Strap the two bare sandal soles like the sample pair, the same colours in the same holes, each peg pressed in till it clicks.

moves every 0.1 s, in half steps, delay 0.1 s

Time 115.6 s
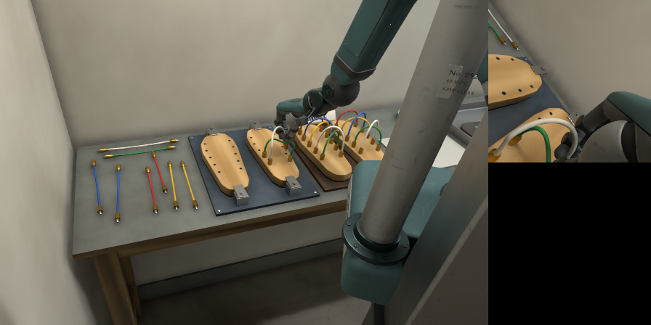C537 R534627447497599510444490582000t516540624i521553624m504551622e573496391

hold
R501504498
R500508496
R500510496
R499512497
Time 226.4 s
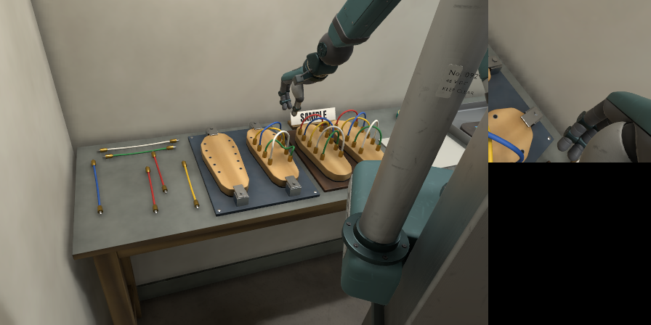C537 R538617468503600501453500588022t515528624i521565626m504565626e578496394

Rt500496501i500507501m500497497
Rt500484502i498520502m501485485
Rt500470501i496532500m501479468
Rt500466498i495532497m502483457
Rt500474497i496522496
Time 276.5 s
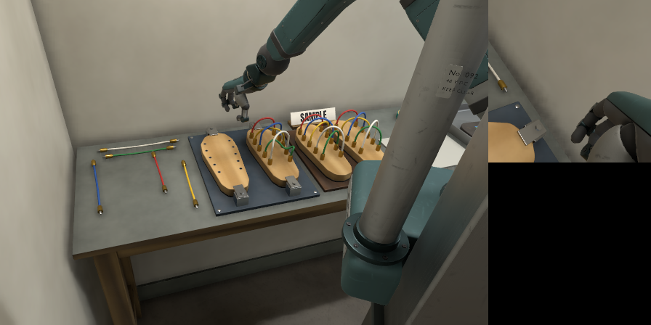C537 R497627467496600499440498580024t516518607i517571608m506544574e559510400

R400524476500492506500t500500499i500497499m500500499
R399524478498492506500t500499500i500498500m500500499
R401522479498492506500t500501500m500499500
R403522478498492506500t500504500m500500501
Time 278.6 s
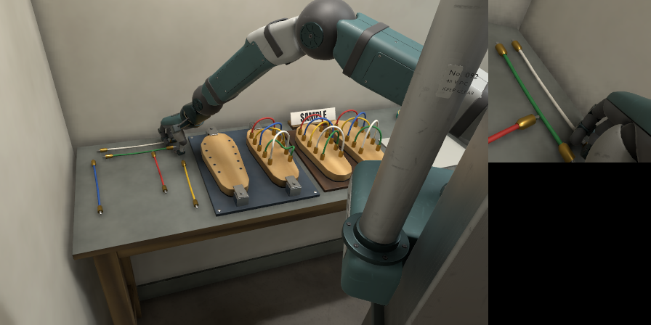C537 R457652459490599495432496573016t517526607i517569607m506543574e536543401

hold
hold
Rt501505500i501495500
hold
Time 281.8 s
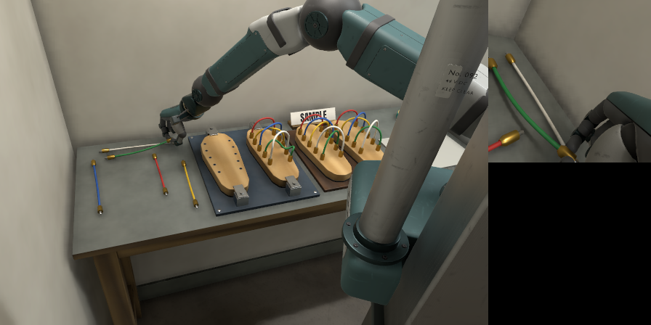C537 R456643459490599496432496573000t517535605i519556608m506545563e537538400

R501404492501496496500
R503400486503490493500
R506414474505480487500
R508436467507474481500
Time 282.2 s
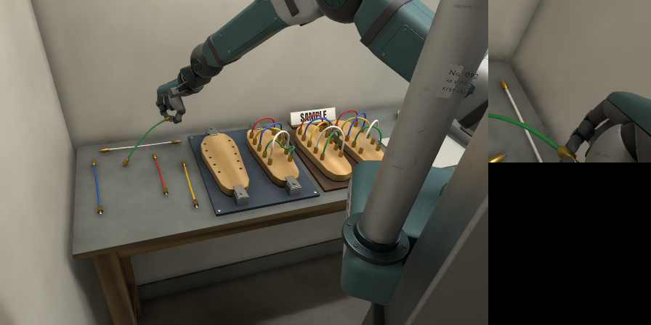C537 R457624458493600497428497570000t517535605i519556608m506545563e541526396

R508452462507470477500
R511458461507468477500
R509462461508468479500
R509464461508468479500
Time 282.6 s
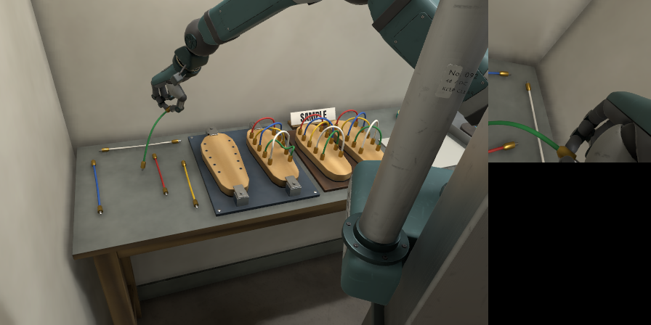C537 R460614450508600502415506552000t517535605i519556608m506545563e543517391

R509468461506468479500
R509474461505466481500
R508482462505466481500
R508490462505466482500
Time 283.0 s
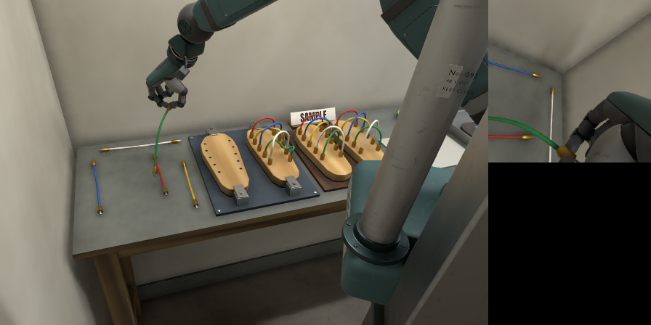C537 R462608442520597511406516531000t517535605i519556608m506545563e545512387

R507496464505466482500
R508498462505466482500
R508498462505466482500
R508500462504466484500
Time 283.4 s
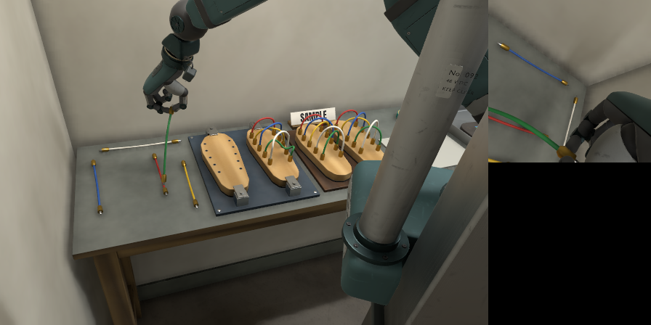C537 R464607435529593521404528509000t517535605i519556608m506545563e544511384

R508500462504466484500
R507500464504466484500
R509500465504464484500
R509500465504464484500
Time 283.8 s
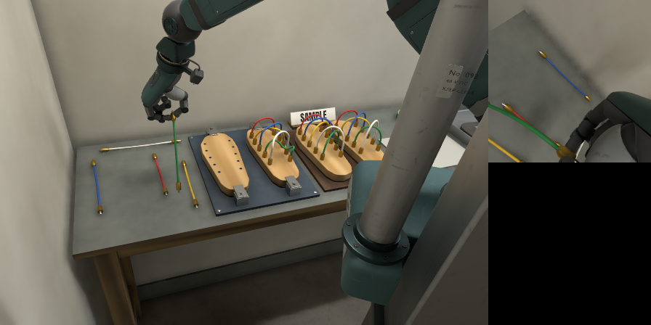C537 R466607429532589531409538486000t517535605i519556608m506545563e544509381

R509500465501464485500
R510500463501466485500
R510500463501464485500
R509500465501464485500
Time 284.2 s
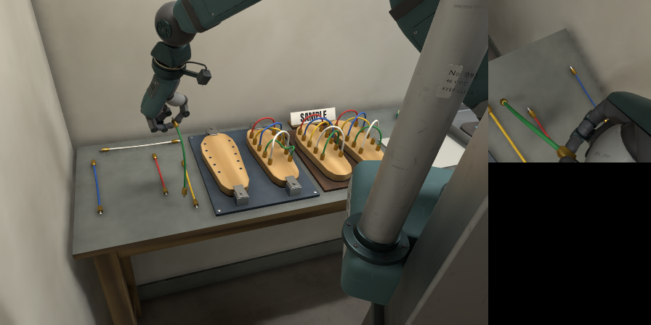C537 R468607422532585541420548464000t517535605i519556608m506545563e543508378

R509500465501464487500
R509500465501464487500
R512500464501464487500
R511498466501464487500
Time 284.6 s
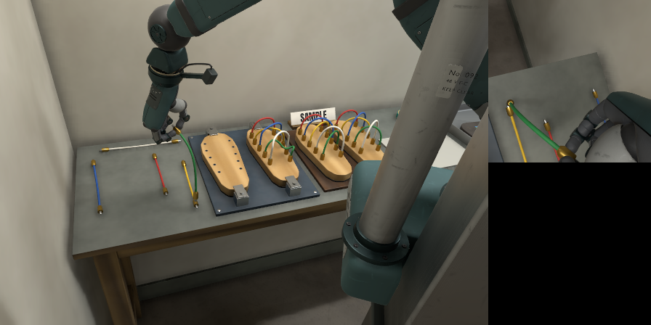C537 R469607415528582550437555446000t517535605i519556608m506545563e543507375

R513498466499464487500
R514500469499464487500
R518500475498464489500
R526500482498464489500
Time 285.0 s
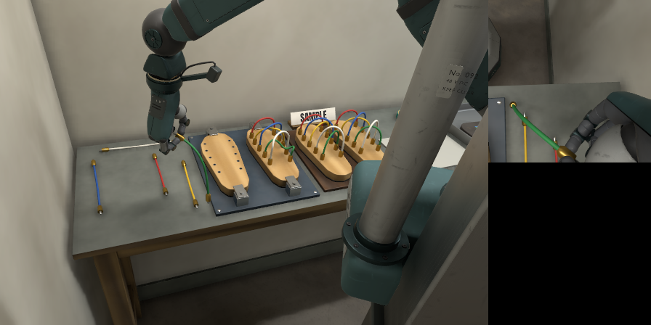C537 R472607408521580556458559431000t517535605i519556608m506545563e543506372

R538500495497464486500
R548500508495466485500
R559500520493466484500
R565500527493466484500
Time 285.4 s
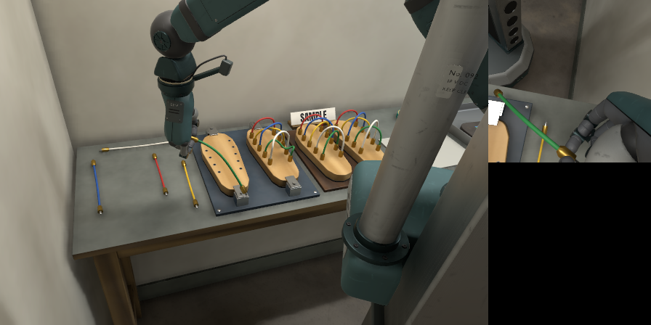C537 R480607408513580559483560422000t517535605i519556608m506545563e545504371

R568498528491466486500
R570500529489466485500
R568504530486466486500
R559514525485468488500
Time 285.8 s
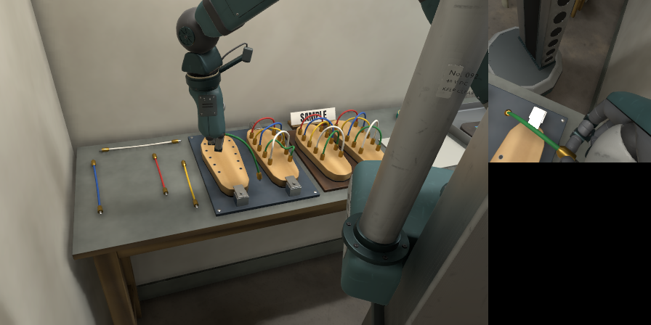C537 R494607414507583555509555417000t517535605i519556608m506545563e550501374

R526542510488472491500
R490570492491478495500
R462590481497484497500
R453592478498488499500
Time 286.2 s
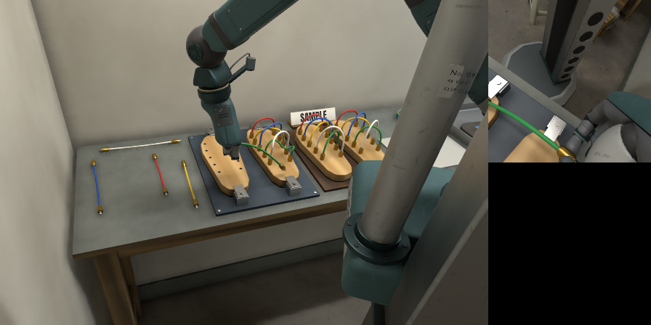C537 R497617415502586550528548417000t517535605i519556608m506545563e548504378

R455588478500490500500
R462582483500492500500
R469574486501494503500
R476564489501496503500
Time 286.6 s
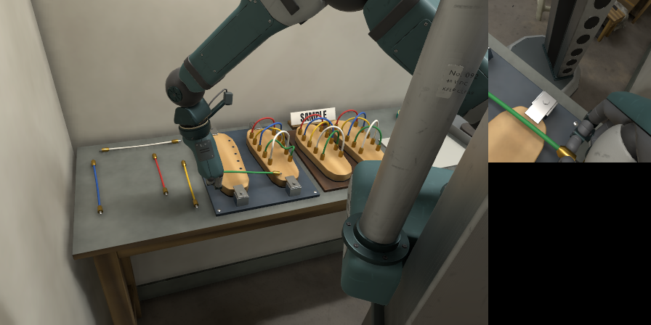C537 R488636411499587550534547418000t517535605i519556608m506545563e536517379

R484548492
R487536495500498500500
R494520498
hold
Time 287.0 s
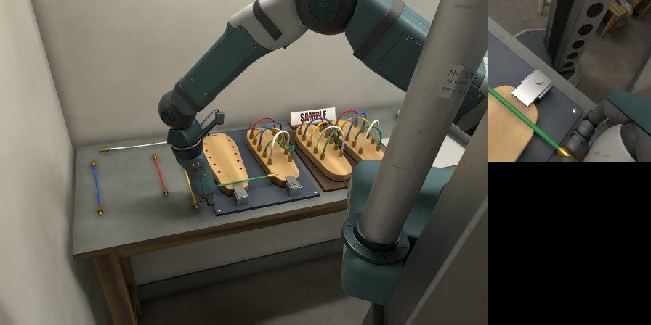C537 R484645410498587550535547419000t517535605i519556608m506545563e531525379

R502500501
hold
hold
hold
Rt502508497i502492496
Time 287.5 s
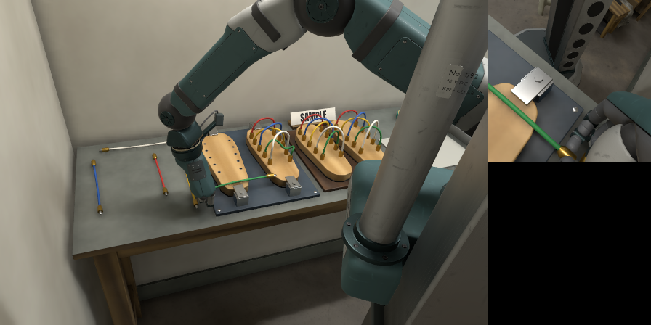C537 R484645410498587550535548419000t517535605i519556608m506545563e531526379

Rt501503499i501497499
Rt500499500i500501500
Rt500496501i499503500
Rt500495500i499505499
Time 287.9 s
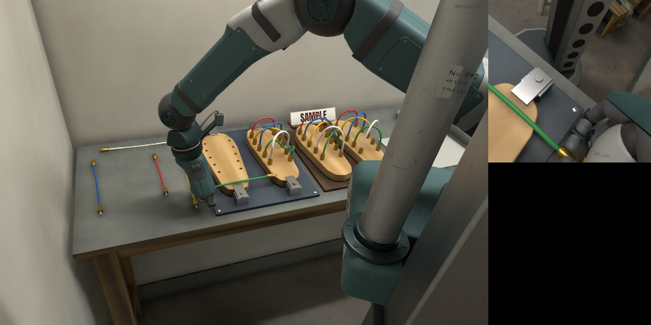C537 R484645410498587550535548419001t517535606i519556608m506545563e531526379

Rt500491501i498510499m500499505
R500500500t500496500i498507500m500498507
Rt500499500i499504500m500498508
R500498500m500500506
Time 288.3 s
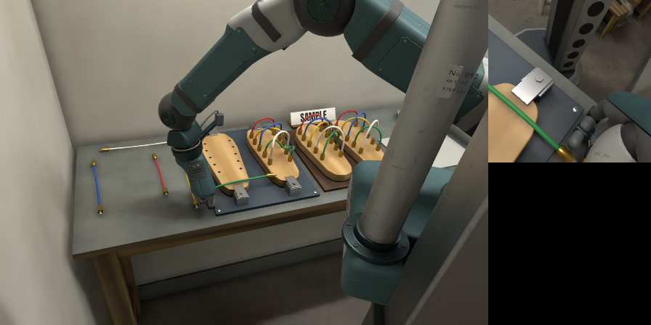C537 R484645410498587550535548419013t517527607i518565607m506543567e531526379

R501486496m500501504
R500472494m500501503
R500456494504508501500
R500448496506516502500
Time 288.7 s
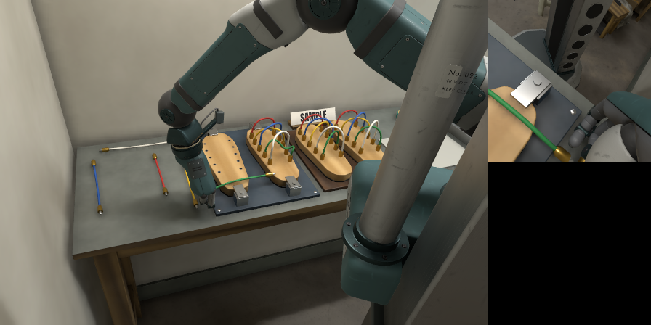C537 R484643409498586550535548419012t517528606i517566608m506543573e531524379

R498446499506524502500
R497452503507530503500
R498458506510532508500
R500462504510532512500
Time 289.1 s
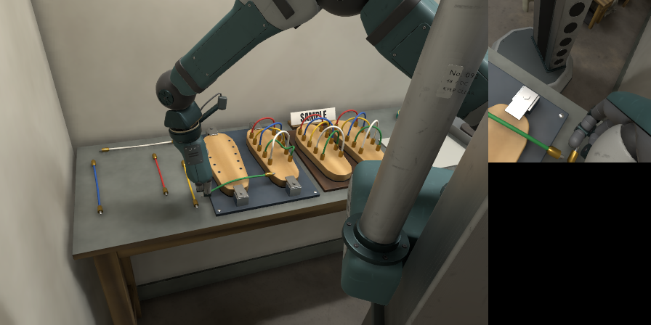C537 R484632409505584554521552417011t517528606i517566608m506543574e535517377

R502468501511528517500
R500474500511526521500
R500478500510524523500
R503478499510522523500
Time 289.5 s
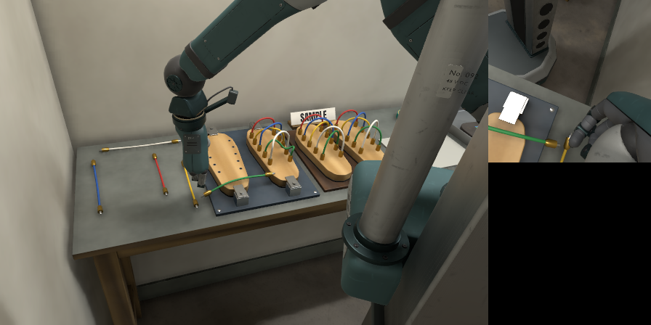C537 R484625410507581559497559419011t517528606i517566608m506543574e540510375

R503480499510522525500
R503482499508520524500
R501488498505512515500
hold
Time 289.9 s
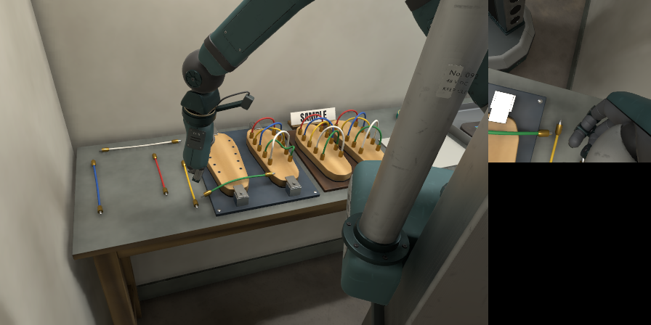C537 R484621410503577563474562426011t517528606i517566608m506543574e547503372

hold
R500500500500500500500
hold
Rt501497504i499504506m500500504
Rt501487514i499516515m499505523
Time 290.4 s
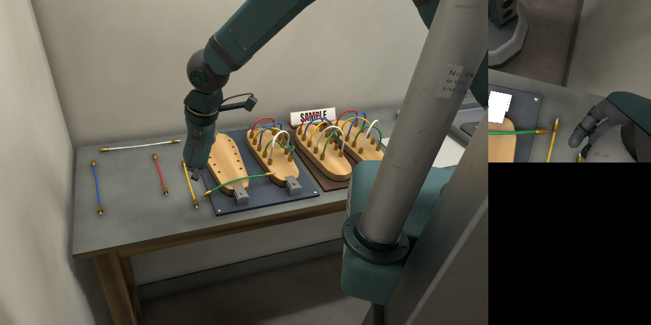C537 R484620410502577564471562427011t517528606i517566608m506543574e547502372

Rt501474518i501530517m497528544
Rt499467512i503534509m497552544
Rt499472504i505523502m497553528
Rt497484499m501538508
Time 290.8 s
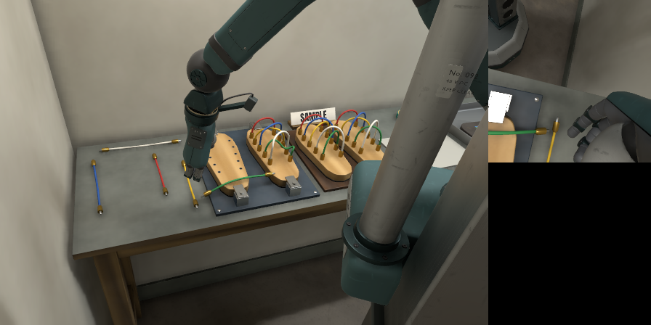C537 R484620410502577564471562427062t518504624i517595626m503566617e547502372

Rt498493499m501519501
Rm501508499
hold
R502500501499506502500t500511501i500490500m500489499
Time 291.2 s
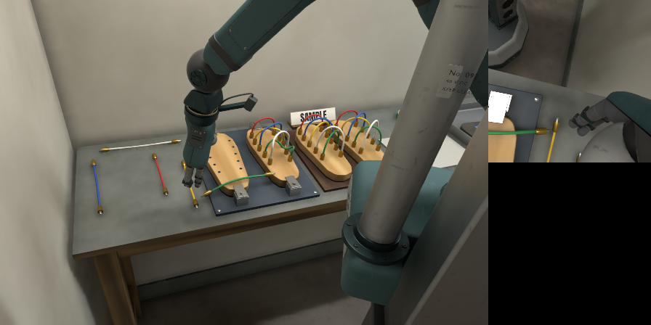C537 R484620410502577564471562427096t516488623i521603625m504605626e547502372

R502504501499520508500t500511501i500489500m500488500
R504506501499532513500t500514501i500489500m500487500
R504504501498534516500t499512500i500490500m500487501
R504504500498534516500t499512500i500488500m500488500
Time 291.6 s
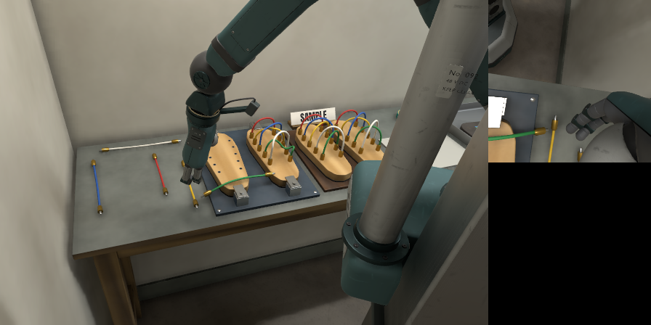C537 R485621410506577563459560431079t516499624i521592625m504594625e548501372

R504506500496534516500t500512500i500489500m500488500
R504506500496534516500t500511500i500489500m500488500
R504504501496534516500t500510500i500488500m500488500
R504504500496534516500t500509500i500488500m500488500
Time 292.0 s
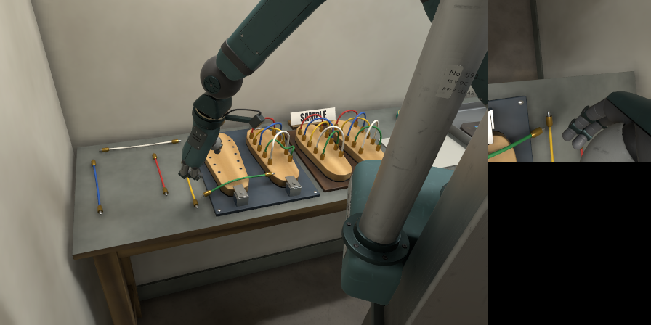C537 R486622410513579559437553443051t515514625i521579626m504579625e549500372

R504504500495534518500t500509500i500494500m500495500
R504506500494532517500t500509500i500494500m500495500
R506504502494532517500t500501499i500497499m500498499
R506504502494532517500t501504499i500493499m500495499
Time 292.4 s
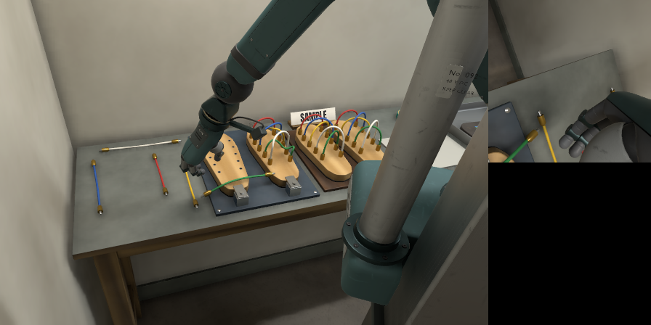C537 R487623410516583553419542458030t515524625i521568626m504569625e551499372

R506504502493532519500t500501500i500499500m500499500
R506504502493532519500t500506499i500498500m500499500
R506504502491532518500t500501501i500502501
R506504502491532518500t500501500i500499500m500499500
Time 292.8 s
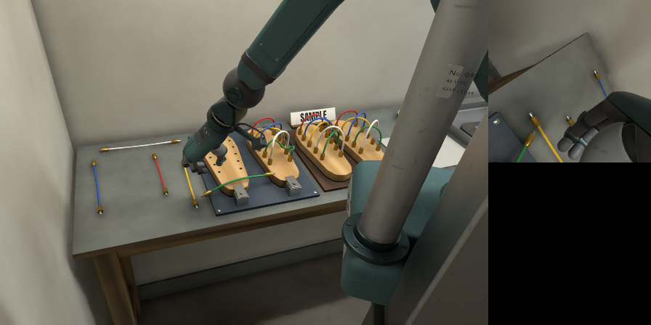C537 R488625410517588544407529477023t515527624i521564625m504566625e552498372

R506506500490530520500i500501500
R506504502490530520500
R507504503490530520500
R507504503488530519500
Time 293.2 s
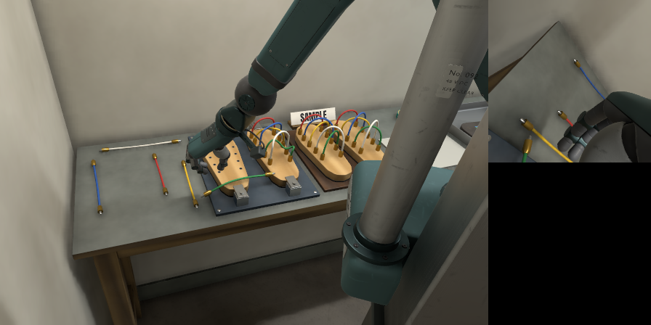C537 R489626410513593535401515497021t515529624i521565625m504565625e553498373

R508506501488530519500
R508506501488528521500
R507506503490528522500
R507506503488528521500
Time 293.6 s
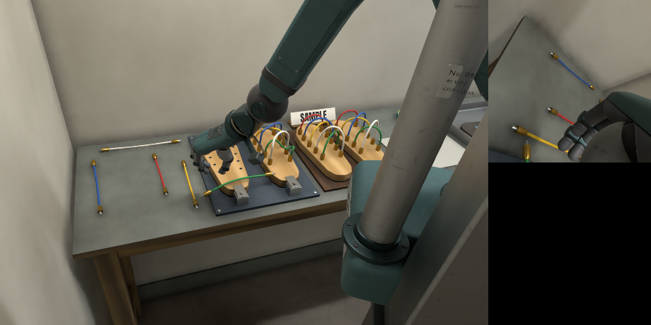C537 R490627410506597525402501518022t515529624i521565625m504565625e554498374

R507506503487528523500
R510506502487528523500
R510504502487526523500
R508506501485526522500
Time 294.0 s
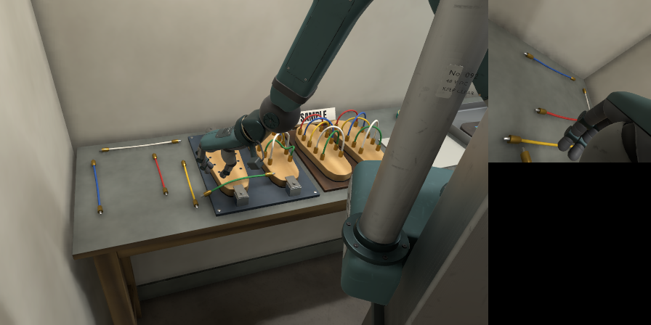C537 R491628410494599516408488538022t515529624i521565625m504565625e553499376

R507506503485526522500
R509508504484526524500
R510506502486524525500
R510508502486524525500
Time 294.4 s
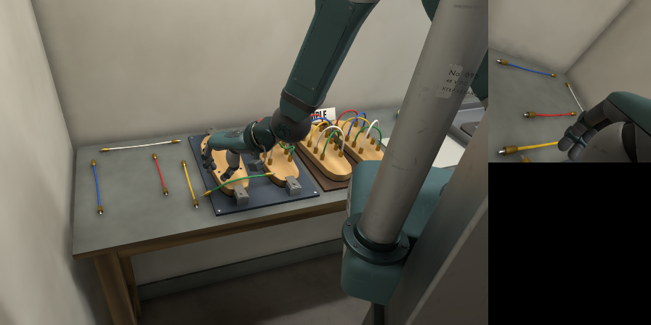C537 R492629410480598508420479556022t515528624i521565625m504565625e552501378

R510506502484524524500
R510508502484522526500
R508508501484522526500
R510508502484522526500
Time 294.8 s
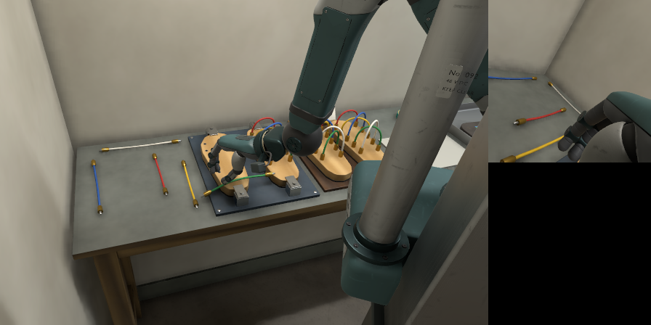C537 R493630410466594502433474569022t515528624i521565625m504565625e550504381

R510508502484520526500
R508506501487516523500
R504504500493508512500
hold
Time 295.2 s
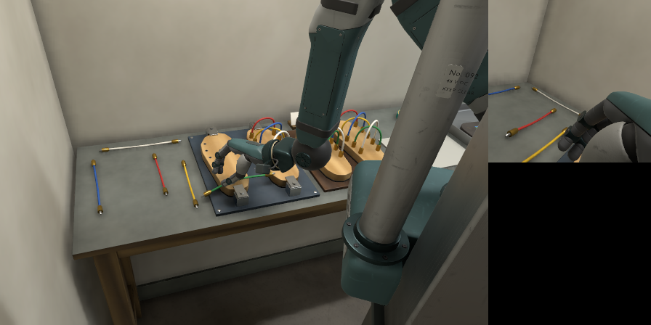C537 R494632410447585498451471582022t515528624i521565625m504565625e546509384

hold
R490518498495502502500
R480536497492502505500
R479544498492502503500
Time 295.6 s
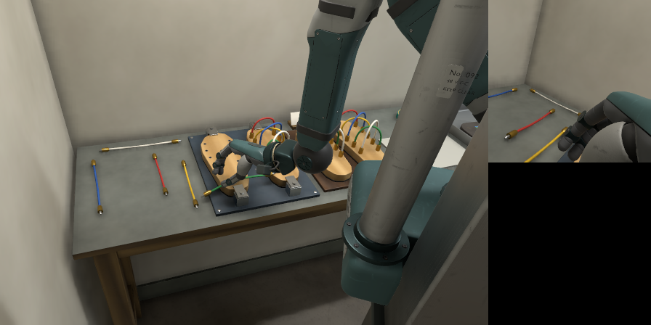C537 R494633410445584497453472584022t515528624i521565625m504565625e545511385

R487538501495502502500
R494530504
R498524506
hold
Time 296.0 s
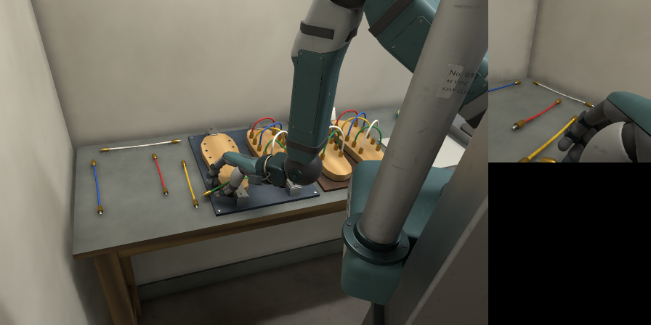C537 R491641410443582495455474585022t515528624i521565625m504565625e540519387

hold
hold
hold
Rt500503500i501497500m500497500
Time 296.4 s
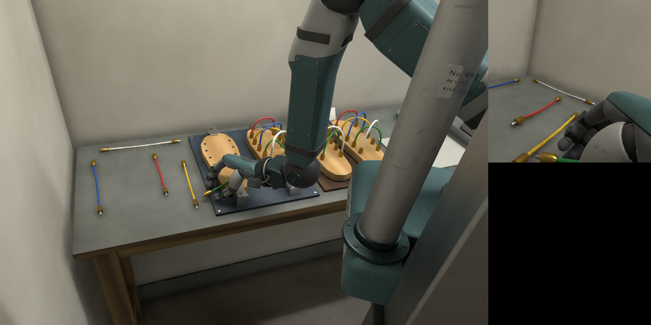C537 R491643410443582495455474585022t515528624i521565625m504565625e539520388

R500500500t499502501
Rt499503501m500497500
Rt500503501i500497500m500496500
Rt501505500
Rt501506499i500497500m500496499
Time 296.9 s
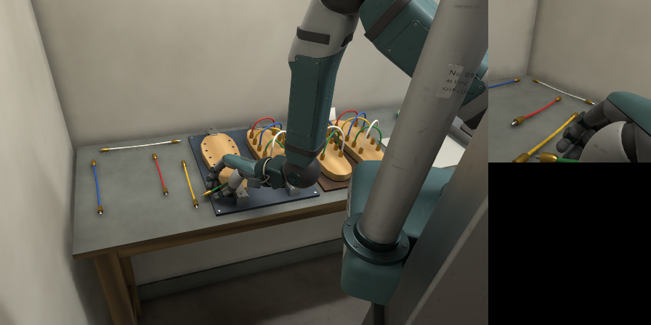C537 R490643410443582495455474585015t515531625i522562625m504561625e539520388

Rt501507499i500497500m500495499
Rt501507499i500496499m500495498
Ri500496499m500496499
Ri499495499m500496499
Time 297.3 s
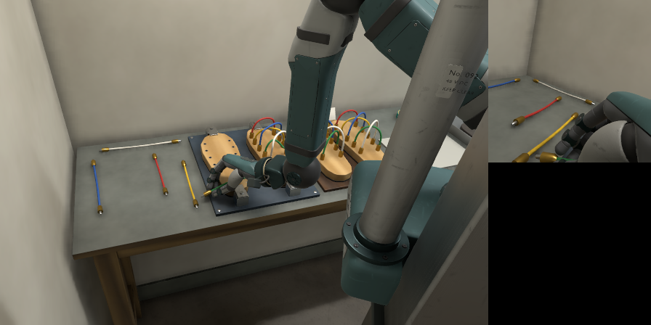C537 R490643410443582495455474585003t516539624i522558625m504556624e539520388

Rm501496498
Ri499496499
Ri500494498m500496498
R502490501498500499500m500497499
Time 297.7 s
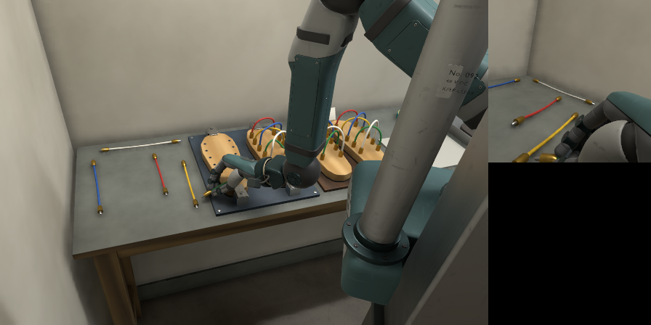C537 R490643410443582495455474585000t516539624i521556625m505553623e539520388

R502472501497500497500i500494498
R506450502497500492500i500494497
R511432504494502489500
R516414508493502484500i499494497m500499499
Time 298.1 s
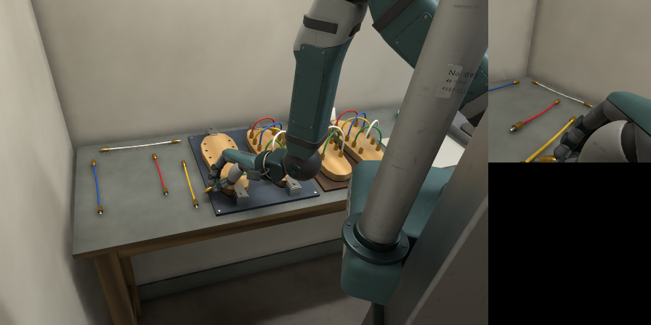C537 R491638410446584494454477586000t516538625i521553624m504551623e542514386

R524404509495502481500
R530398511496500477500i499497499
R533398515495498474500
R524414516497492473500
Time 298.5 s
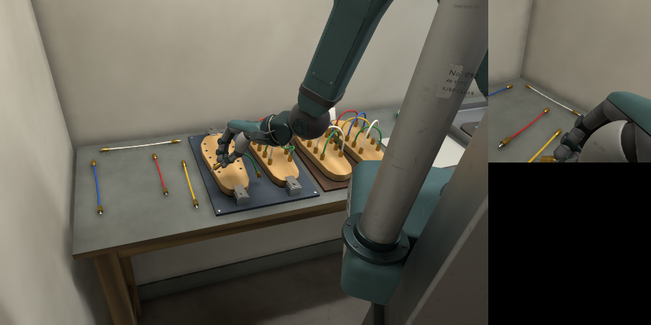C537 R496619412456589490453486587000t515539625i521551623m504551622e560495376

R509442516504484472500
R498468516507478471500i499497499
R490484515509474471500
R489492513510472474500
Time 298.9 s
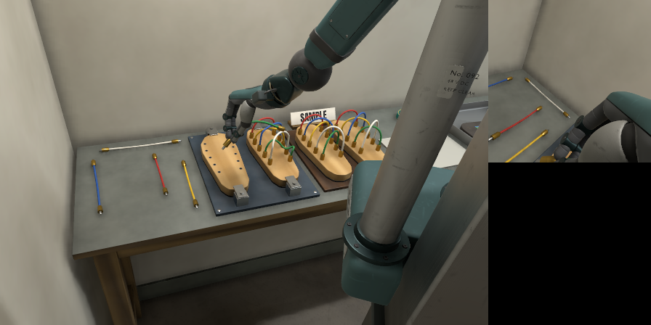C537 R499606415476596489443495582000t515538625i521551623m504551622e573486368

R488496510511472476500
R486498509510470478500
R485500511510470478500i500496499
R487504512512470481500
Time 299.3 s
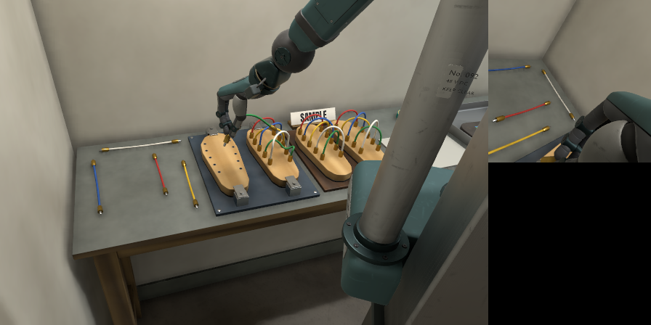C537 R498605418495600493427501568000t515538625i520552623m504551622e571487369

R488508510513468483500
R488510508516468487500t501503499i500495498
R488512508517468489500
R491514507519468490500i500496498
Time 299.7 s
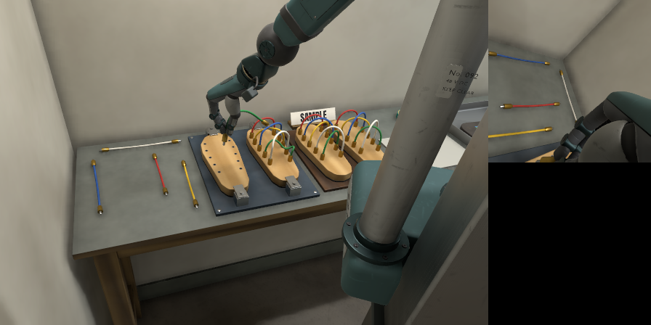C537 R495606420508600503414506551000t515538625i521551624m504551622e568489371

R490514509519468490500
R491518507519468490500
R491520507519468490500
R494536510517472494500i499496498
